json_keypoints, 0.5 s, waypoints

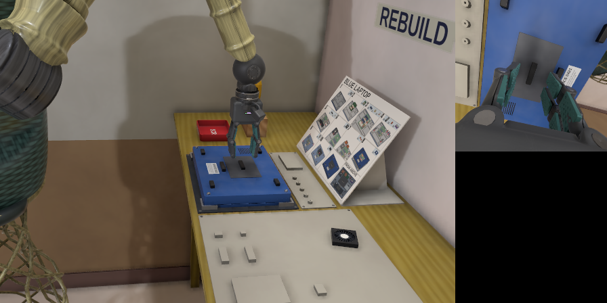R 657 -255 91, 0 0 -100, -82 58 0, 49. Camera -240 -1053 607, 66 63 -40, 71 -71 5
{"arm": {"points": [656.9, -255.3, 210.9, 685.0, -275.0, 90.8, 628.4, -234.8, 91.0]}}

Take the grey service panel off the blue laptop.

{"arm": {"points": [657.0, -254.7, 175.8, 676.0, -268.2, 55.7, 637.4, -240.2, 55.9]}}
